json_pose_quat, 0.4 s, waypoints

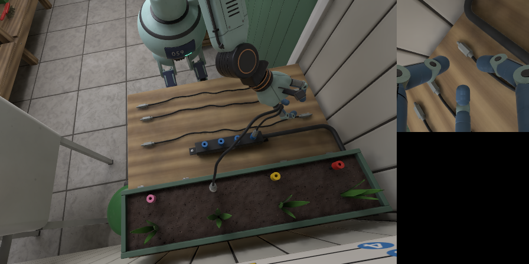R 531 249 853, 27 68 -68, 9 -72 -69, 37, tips 0 -26 147, 23 13 147, -23 14 146. Base. Camera 747 -68 1353, -40 4 -92, 28 96 -8
{"arm": {"position": [0.531, 0.249, 0.853], "rotation": [0.374, -0.916, 0.009, -0.145], "gripper": 0.037, "thumb": [0.000, -0.026, 0.147], "index": [0.023, 0.013, 0.147], "middle": [-0.023, 0.014, 0.146]}, "base": [0.000, 0.000, 0.000]}

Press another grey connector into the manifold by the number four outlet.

{"arm": {"position": [0.538, 0.264, 0.843], "rotation": [0.371, -0.919, 0.022, -0.135], "gripper": 0.024, "thumb": [0.000, -0.019, 0.145], "index": [0.014, 0.008, 0.144], "middle": [-0.015, 0.009, 0.143]}, "base": [-0.001, 0.000, 0.000]}
